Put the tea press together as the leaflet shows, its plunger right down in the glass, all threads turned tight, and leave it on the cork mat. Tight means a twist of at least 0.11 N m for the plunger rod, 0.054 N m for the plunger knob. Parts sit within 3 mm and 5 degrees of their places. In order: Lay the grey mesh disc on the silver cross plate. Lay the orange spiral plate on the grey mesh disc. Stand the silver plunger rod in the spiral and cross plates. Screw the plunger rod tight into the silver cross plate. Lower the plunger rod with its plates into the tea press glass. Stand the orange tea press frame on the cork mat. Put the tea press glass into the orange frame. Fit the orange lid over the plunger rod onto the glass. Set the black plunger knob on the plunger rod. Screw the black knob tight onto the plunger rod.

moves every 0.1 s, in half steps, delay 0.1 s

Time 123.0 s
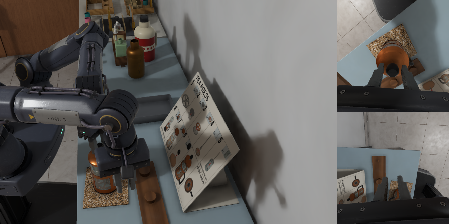C539 R476659370500600500406500466020e401610389 L448687429500600500538500592037e434628506

L498498501500392500500
L498498501500392500500e488486493
L497498503500392500500
L499498502500392500500
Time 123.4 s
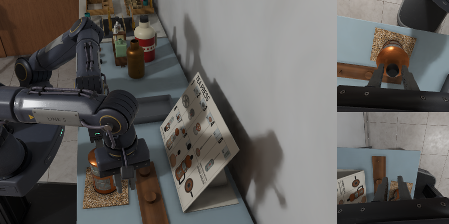C539 R476659370500600500406500466020e401610389 L448687429500600500463500593037e430624505

L499498502500390500500
L499500502500392500500
L499498502499394498500e486486494
L496498501500394500500
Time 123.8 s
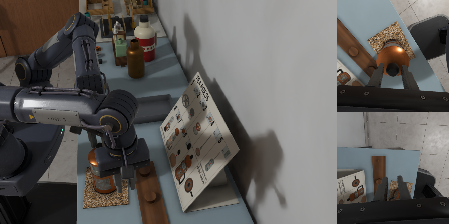C539 R476659370500600500406500466020e401610389 L448687429500600500408500539037e426620504

L496498501500392500500
L499498502500390500500
L499498502500390500500
L499500502500392500500
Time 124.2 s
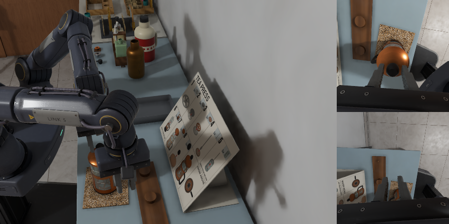C539 R476659370500600500406500466020e401610389 L448687429500600500407500463037e422616502

L499498502500394500500e484490490
L499498502500394500500
L498498501500394500500
L496500501499390498500
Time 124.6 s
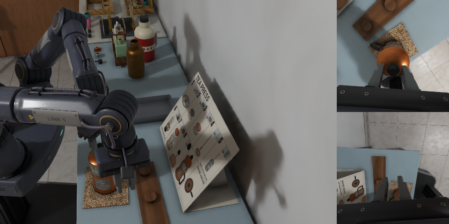C539 R476659370500600500406500466020e401610389 L448687429500600500459500409037e418614500

L497498503499390498500
L499498502500392500500
L499498502500394500500e486494488
L499500502500394500500
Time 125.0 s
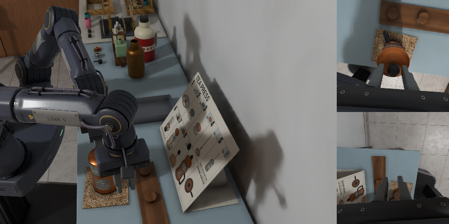C539 R476659370500600500406500466020e401610389 L448686429500600500536500407037e413611497

L497498503500398500500
L498498501500436500500
L498498501499476498500
hold
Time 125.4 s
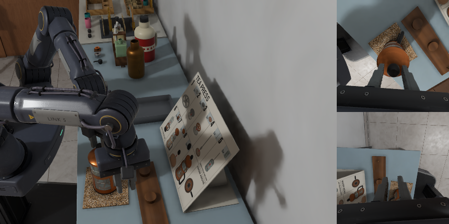C539 R476659370500600500406500466020e401610389 L448686429500600500585500448037e410609495

L499498502500500500463
hold
hold
hold
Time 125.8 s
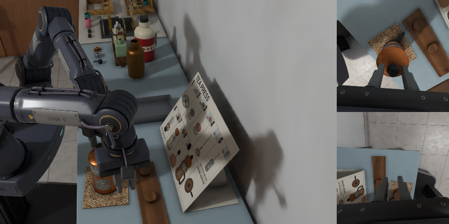C539 R476659370500600500406500466020e401610389 L448687429500600500586500450035e410609495

hold
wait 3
L497504503
L497508503500508500500
L497508503500544500500
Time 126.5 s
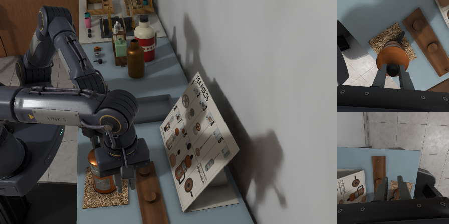C539 R476659370500600500406500466020e401610389 L448687429500600500586500449025e410609495

L499508502500584500500
L499508502500604500500
L499508502500610500500
L497508503500612500500
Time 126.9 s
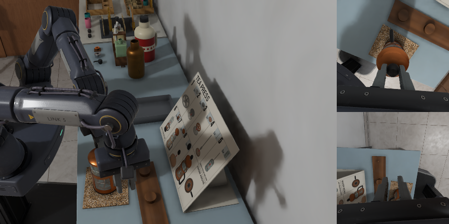C539 R476659370500600500406500466020e401610389 L448687429500600500545500411025e412610497

L497508503500612500500e530518516
L497508503501612502500
L499508502501612502500
L497508503501612502500
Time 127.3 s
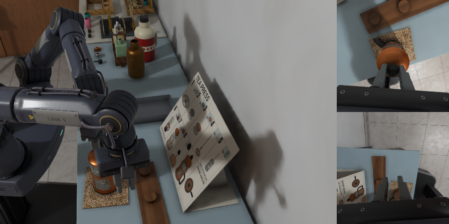C539 R476659370500600500406500466020e401610389 L448687429500600500468500405025e417613500

L497508503500612500500
L497508503500610500500
L497508503501610502500
L497508503501612502500e528524510
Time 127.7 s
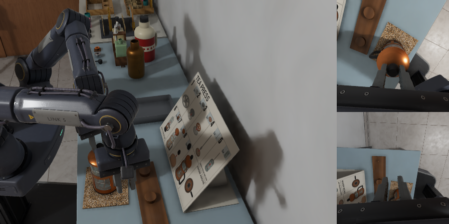C539 R476659370500600500406500466020e401610389 L448687429501600500410500456025e421616502

L497508505501612502500e528526510
L497508505502610499500e525524507
L497508503502610499500
L499508502502612501500
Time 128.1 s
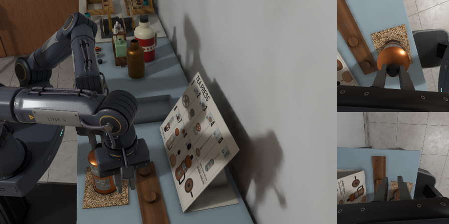C539 R476659370500600500406500466020e401610389 L448687429501600500406501533025e426620504

L499508504502610501500
L497508505500612500500
L497508505500612500500
L499508502502610499500e521528502
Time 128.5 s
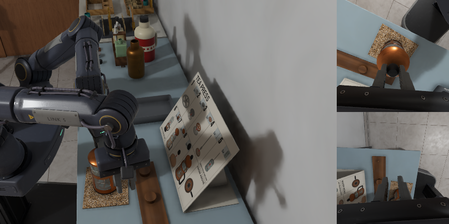C539 R476659370500600500406500466020e401610389 L448687429500600499456501590025e430623505

L499508502502610499500e521530502
L499508504502608499500e520526502
L499508504500612500500e518524503
L499508504502612499500e515524502
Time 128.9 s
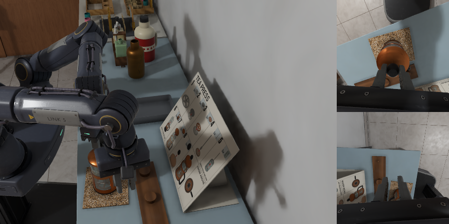C539 R476659370500600500406500466020e401610389 L448687429500600500532500595025e433628506

L499506502502604499500e513522500
L499504502502568499500
L499500504500526500512
hold
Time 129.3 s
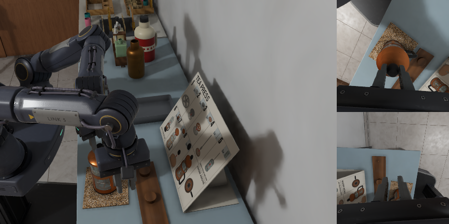C539 R477659370500600500406500466020e401610389 L448687429500600500580500560025e436631506

hold
hold
L496498501
hold
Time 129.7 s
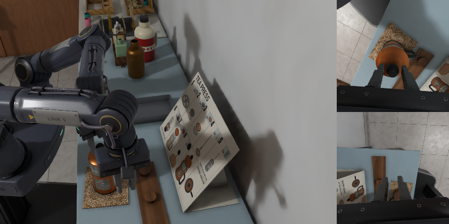C539 R476659370500600500406500466020e401610389 L448687429500600500580500560037e436631507

L498498501500492500500
L499498502500458500500
L499498502500420500500
L497498503500398500500e489486497
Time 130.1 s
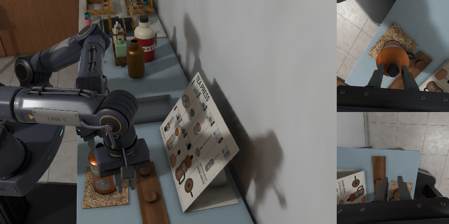C539 R476659370500600500406500466020e401610389 L448687429500600500567500575037e435631506

L499498502500394500500
L499500502499392498500
L498498501499392498500
L497498503500392500500
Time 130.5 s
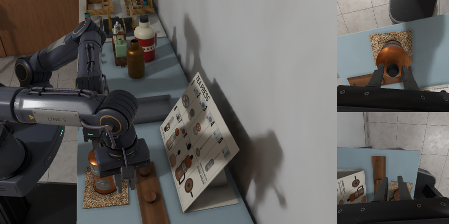C539 R476659370499600500406500466020e401610389 L448687429500600500497500600037e432627506

L499498502500394500500e489486493
L499498502500394500500
L498500501500394500500
L497500503500394500500
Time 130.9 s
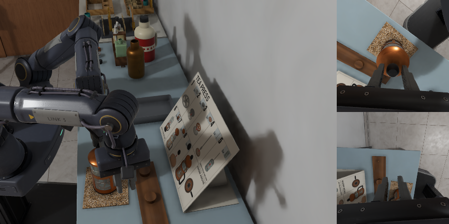C539 R477659370500600500406500466020e401610389 L448687429500600500428500569037e429623505

L499498502500394500500
L499496502500392500500e485488492
L498498501500394500500
L499500502500394500500
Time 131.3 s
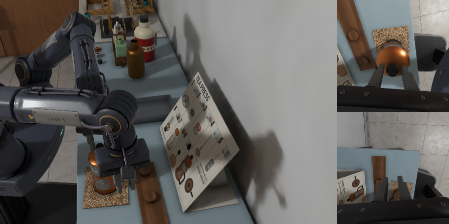C539 R476659370500600500406500466020e401610389 L448687429500600500400500500037e425619504

L499498502499394498500
L497498503500394500500
L496498501500394500500
L499498502500394500500e486490490
